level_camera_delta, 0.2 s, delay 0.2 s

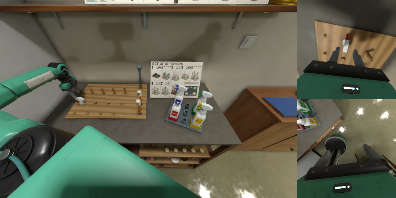R 514 195 90, 0 100 0, 87 0 -49, 110. L -551 514 553, 0 100 0, 1 0 100, 44. Base. Head 29 46. Camera 1489, 0 72 70, 100 0 0

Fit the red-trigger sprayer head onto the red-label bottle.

R500500500500500500500 L502554497500500500500 B500500500
